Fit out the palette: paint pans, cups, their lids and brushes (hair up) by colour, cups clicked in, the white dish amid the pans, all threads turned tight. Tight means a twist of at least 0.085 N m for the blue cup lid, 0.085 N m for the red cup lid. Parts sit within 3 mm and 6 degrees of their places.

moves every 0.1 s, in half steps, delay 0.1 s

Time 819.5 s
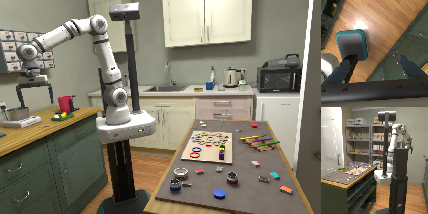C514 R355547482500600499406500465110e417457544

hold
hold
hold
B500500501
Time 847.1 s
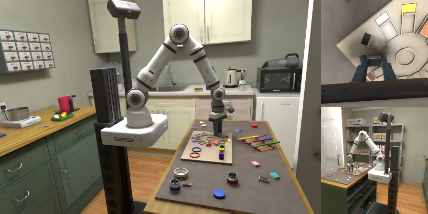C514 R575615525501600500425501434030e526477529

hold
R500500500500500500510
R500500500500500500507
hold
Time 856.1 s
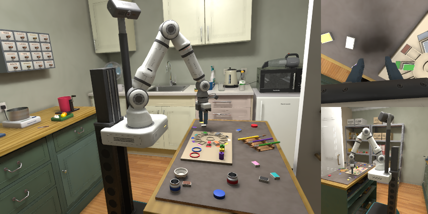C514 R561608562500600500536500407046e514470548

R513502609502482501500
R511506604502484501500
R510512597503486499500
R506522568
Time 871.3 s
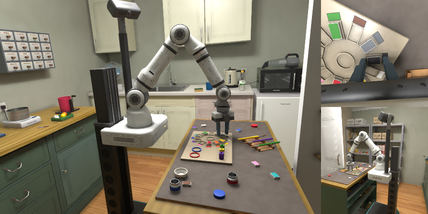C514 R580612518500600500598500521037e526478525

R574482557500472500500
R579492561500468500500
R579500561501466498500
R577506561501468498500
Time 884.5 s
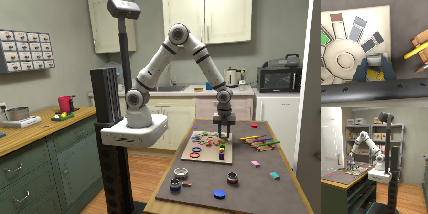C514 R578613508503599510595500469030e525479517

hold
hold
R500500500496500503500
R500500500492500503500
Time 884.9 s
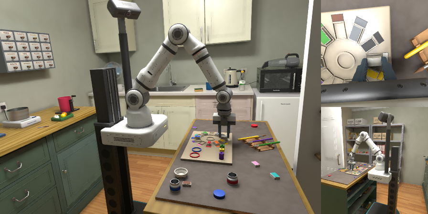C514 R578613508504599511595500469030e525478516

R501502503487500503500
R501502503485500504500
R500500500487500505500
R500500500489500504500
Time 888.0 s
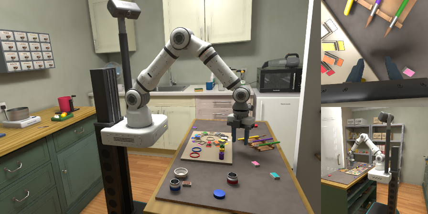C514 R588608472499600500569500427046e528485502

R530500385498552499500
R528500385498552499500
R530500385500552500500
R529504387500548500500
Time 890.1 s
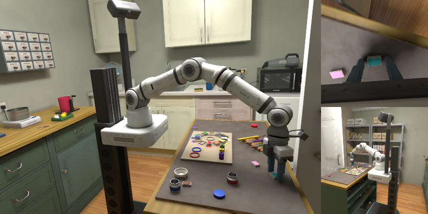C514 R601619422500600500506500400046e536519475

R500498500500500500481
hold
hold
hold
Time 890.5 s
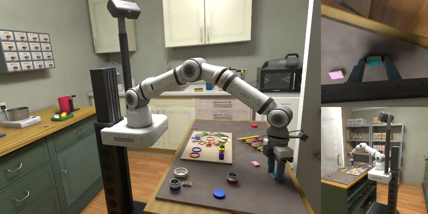C514 R601619422500600500506500400038e536519475

hold
hold
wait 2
R500484500
R498462504
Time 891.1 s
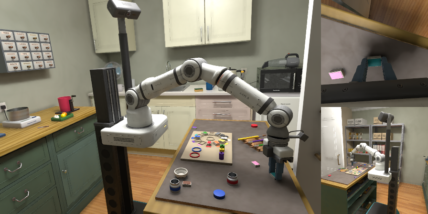C514 R601619422500600500506500400030e536519475

R493432514500498500500
R485418530500494500500
R472426556500488500500
R461448579500484500500
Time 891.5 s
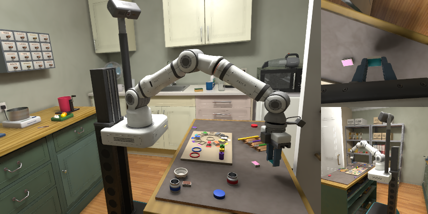C514 R599605426500600500509500400030e533510478

R453474595502482501500
R452490601502482501500
R452500601502482501500
R452500601500482500500
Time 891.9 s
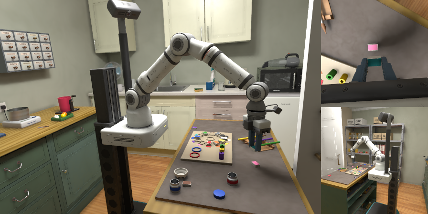C514 R589600446500600500522500402030e526492489

R450500600500480500500
R450498600502480501500
R450498600502482501500
R450500600502482501500
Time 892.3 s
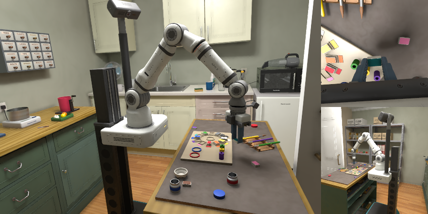C514 R577600470500600500537500407030e518477503

R449500602500482500500
R452498601500480500500
R452498601502480501500
R450500600502482501500
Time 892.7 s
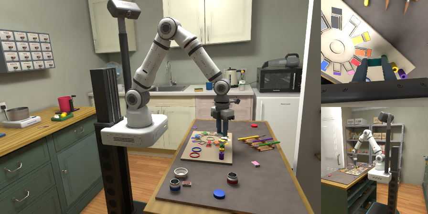C514 R568600489500600499548499412030e513472512

R450500600502482501500
R452500601500482500500
R452504601500482500500
R452512597502482501500
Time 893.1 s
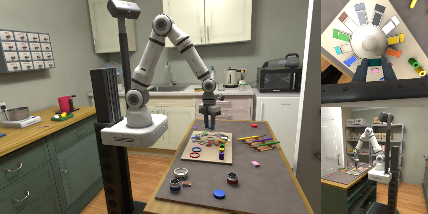C514 R558600510501600499559499419030e507466522

R459536582502486501500
R468558565502490501500
R483560539
R495544515
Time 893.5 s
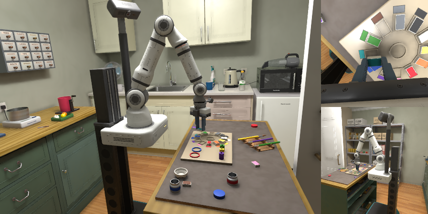C514 R550610527500600500566500425030e511467530

R497524501
R498508499
hold
hold
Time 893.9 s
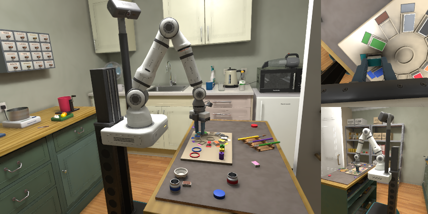C514 R549613527500600500566500425030e514469530

R502502501
R502504501
R502506501
R500508500
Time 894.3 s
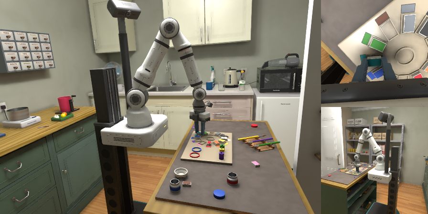C514 R550614527500600500566500425030e514469530

R500508500
R500506500
R500504500
hold
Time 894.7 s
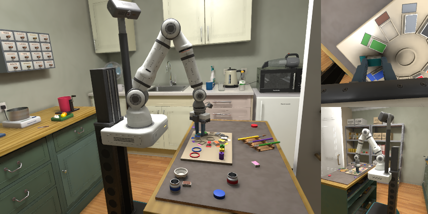C514 R550615527500600500566500425030e516470530

hold
R500500500500500500510
R500500500500500500507
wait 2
R500496500
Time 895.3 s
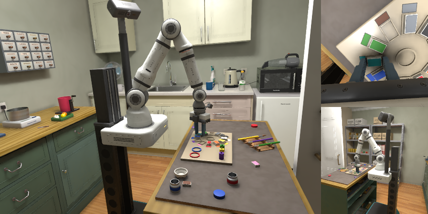C514 R550616527500600500566500425037e516470530

R499482502
R498468513500498500500
R497464547500492500500
R495468587500488500509
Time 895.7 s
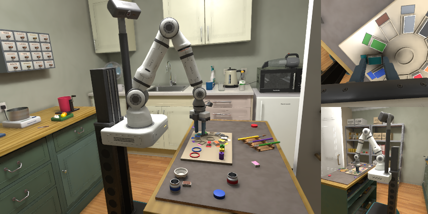C514 R550612528500600500567500425037e513468530

R495480609500484500500
R494494615500482500500
R494506615500482500500
R495512609500486500500
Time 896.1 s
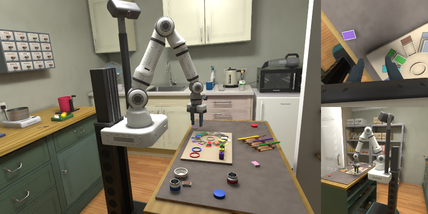C514 R548608548500600500574500433046e508466542

R497520579502490501500
R498526544
R501520516
hold
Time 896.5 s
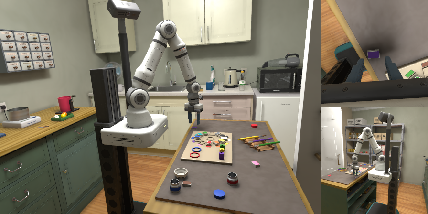C514 R548612566500600500579500439046e512469552

hold
hold
R500506500
R500512500500498500500
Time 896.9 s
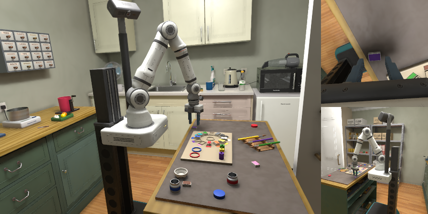C514 R548613566500600500579500439046e512469552

R500522500
R500526500
R500524500
R500516500
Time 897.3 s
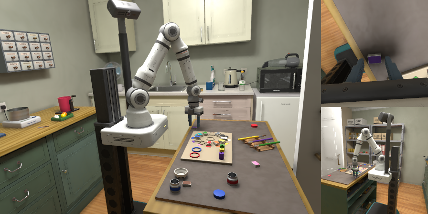C514 R548617566500600500580500440046e515472553

R500508500
R500502500
hold
R500500500500500500481
R500500500
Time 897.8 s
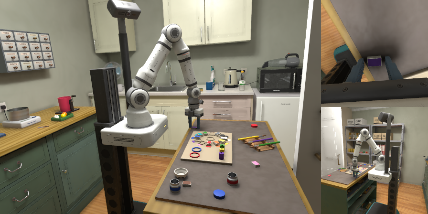C514 R548619566500600500580500440046e517473554

hold
hold
hold
hold
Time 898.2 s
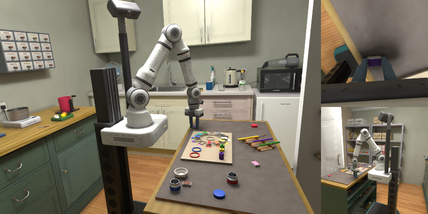C514 R548619566500600500580500440030e517473554

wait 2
R500484500
R501462498500498500500
R498432495500492500500
R498412486500484500500
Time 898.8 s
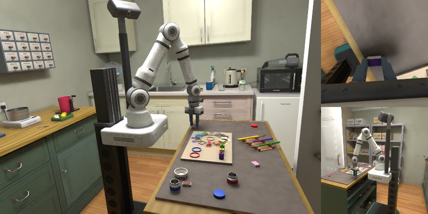C514 R548614566500600500580500441030e514471553

R496406467500474500500
R496414445500466500500
R493444419500462500500
R493476401500462500500
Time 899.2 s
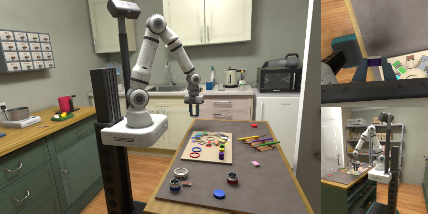C514 R547595557500600501591500458030e497462544

R493496392498462499500
R493500387498462499500
R492500386498462499500
R492504389497464501500
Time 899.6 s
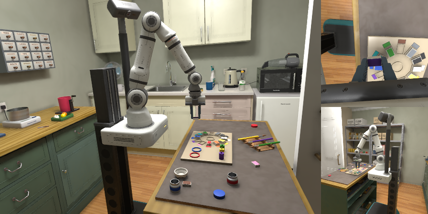C514 R545594531501600501599499488030e491459533

R493520396497462501500
R495542406498462499500
R496570431498468499500
R498586459498476499500
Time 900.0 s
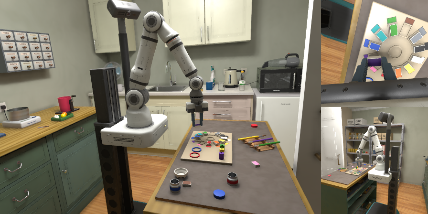C514 R544599514501600501599499511030e495461527

R500576482500484500500
R501552494
R498526499
hold
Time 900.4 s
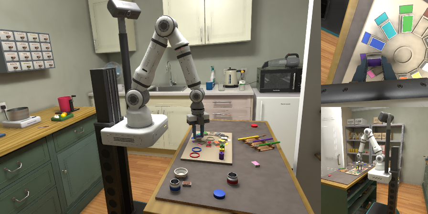C514 R544613510500600501598500521030e510468520

hold
hold
R500502500497500501500
R500504500
R500506500
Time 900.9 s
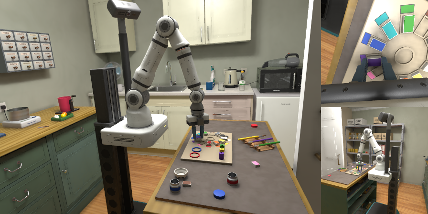C514 R544614510500600500598500520030e511469520

R500508500
R500508500
R500506500
hold
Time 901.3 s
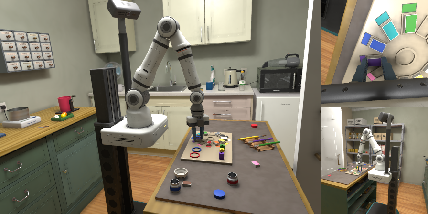C514 R544615510500600499598500520030e513470519

hold
R500500500
hold
R500500500500500500510
R500500500500500500507
hold
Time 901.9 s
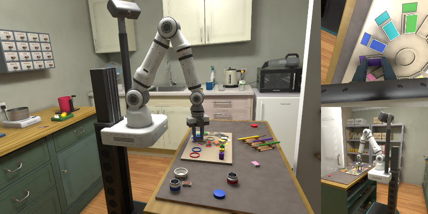C514 R544616510500600499598500520030e513470519

hold
R500496500
R498484499
R496470489
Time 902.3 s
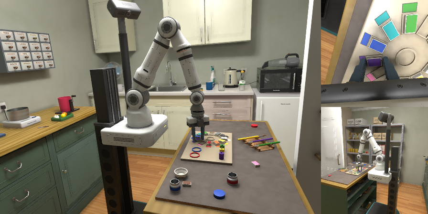C514 R544615510500600499598500520037e513470519

R487464458500504500500
R477468424500506500500
R471480401500510500500
R468490393500514500500
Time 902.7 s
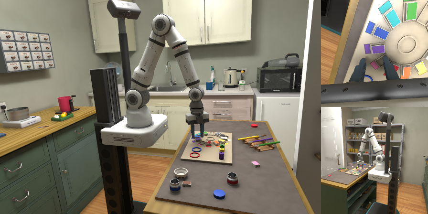C514 R542609502500600500598500518037e505466517

R467498392500516500500
R467500392500516500500
R467500390499516502500
R467500390499514502500
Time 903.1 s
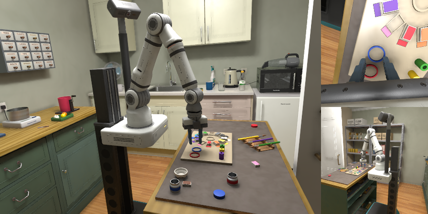C514 R535608479501600500600499508037e500467506

R467502390499514502500
R469500391498516499500
R469500391500516500500
R467500390499516502500
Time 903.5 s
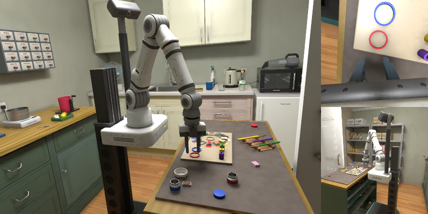C514 R528608456500600500600500497037e497470494

R467502390499516502500
R468504393498514499500
R469508395498512499500
R470512403499510502500
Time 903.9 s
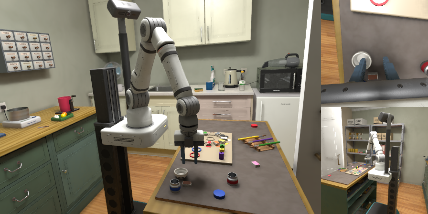C514 R522608434500600501599500486037e493475482

R479520429499506502500
R489524463
R497516487
hold
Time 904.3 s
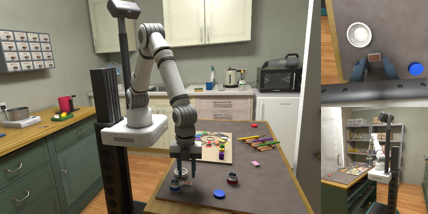C514 R517612418500600501598500481037e492482473

R500500500
hold
hold
R499506502
R499512502
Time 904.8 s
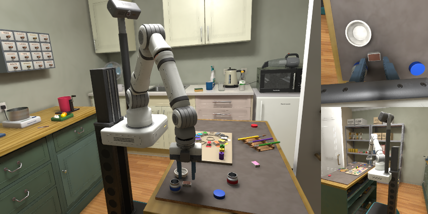C514 R517612418500600500598500481037e492483472

R500522500
R500526500
R500524500
R500516500
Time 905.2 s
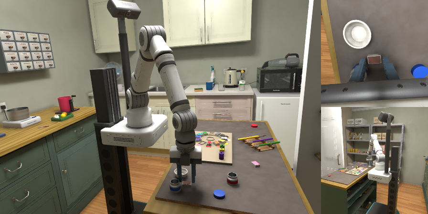C514 R517617418500600500598500481037e493485470

R500508500
hold
hold
R499500502500500500490
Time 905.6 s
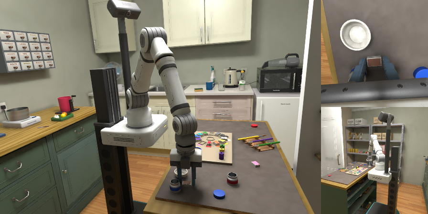C514 R517619418500600500598500481037e494486469

hold
hold
hold
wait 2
R500484500
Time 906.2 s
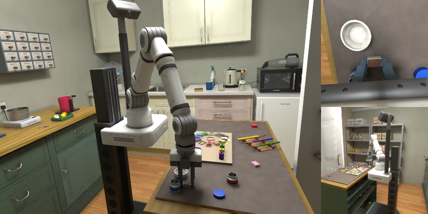C514 R517619418500600500598500481030e494486469

R503464504500502500500
R510440521500508500500
R518428540500514500500
R531440569500526500500
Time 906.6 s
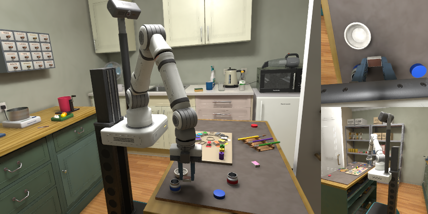C514 R518612420500600500598500479030e493482473

R540466591500536500500
R545488603500544500500
R547498604500548500500
R547500604500548500500
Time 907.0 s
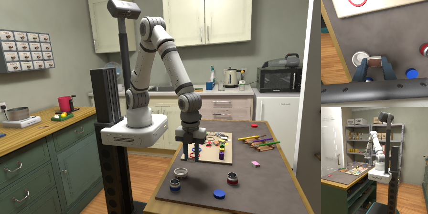C514 R526604437500600499590500456030e494473487

R547500604503548499500
R547500604501550498500
R545500603500550500500
R547498604500548500500
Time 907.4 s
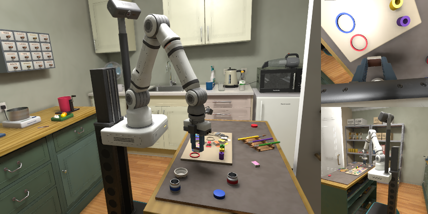C514 R535604459500600499569499427030e498469498

R547500604503548499500
R547500604501550498500
R547500604500550500500
R547500604502548501500
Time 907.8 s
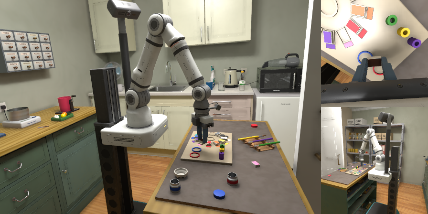C514 R545604481500600499539499408030e503467509

R547500604503548499500
R548500602501550498500
R547500604500548500500
R547500604500546500500
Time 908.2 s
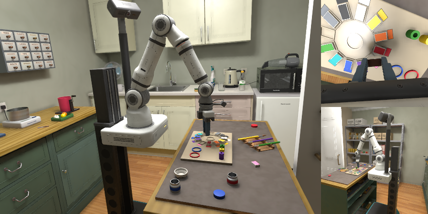C514 R555604503500600499505499400030e507467519

R548506602503544499500
R545522594503536499500
R538540581501526498500
R526544551500514500500
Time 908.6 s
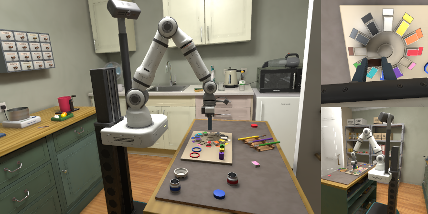C514 R564606524500600499475499403030e514469529

R512538521
R504522502
hold
R500500500501500498500
